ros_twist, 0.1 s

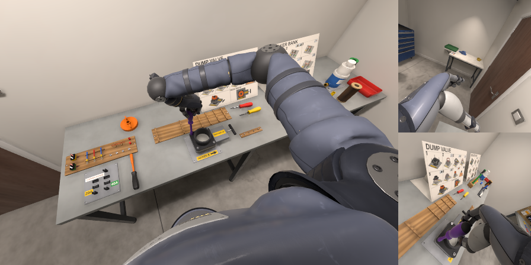R 520 -156 1108, -2 -2 -100, 19 -98 2, 17, tips 13 28 124, 25 64 125, 5 57 124, -10 43 56, -22 42 51. L 397 403 1464, 74 40 -54, 48 -88 0, 96, tips 15 12 123, 21 -106 124, 4 -106 125, -13 -107 122, -28 -104 102. Base. Head -22 57. Camera 114 -27 1615, 50 -20 -84, -38 -92 0

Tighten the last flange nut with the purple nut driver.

right_twist: {linear: {x: 0.002, y: -0.002, z: 0.004}, angular: {x: 0.01, y: 0.00, z: -0.37}}
right_gripper: {position: 0.003}
right_thumb: {thumb_x: 0.000, thumb_y: 0.000, thumb_z: 0.000}
right_index: {index_x: 0.000, index_y: 0.000, index_z: 0.000}
right_middle: {middle_x: 0.000, middle_y: 0.000, middle_z: 0.000}
right_ring: {ring_x: 0.000, ring_y: 0.000, ring_z: 0.000}
right_little: {little_x: 0.000, little_y: 0.000, little_z: 0.000}
left_twist: {linear: {x: 0.000, y: 0.000, z: 0.000}, angular: {x: 0.00, y: 0.00, z: 0.00}}
left_gripper: {position: 0.096}
left_thumb: {thumb_x: 0.000, thumb_y: 0.000, thumb_z: 0.000}
left_index: {index_x: 0.000, index_y: 0.000, index_z: 0.000}
left_middle: {middle_x: 0.000, middle_y: 0.000, middle_z: 0.000}
left_ring: {ring_x: 0.000, ring_y: 0.000, ring_z: 0.000}
left_little: {little_x: 0.000, little_y: 0.000, little_z: 0.000}
cmd_vel: {linear: {x: 0.000, y: 0.000}, angular: {z: 0.00}}
head: {pan: 0.00, tilt: 0.00}
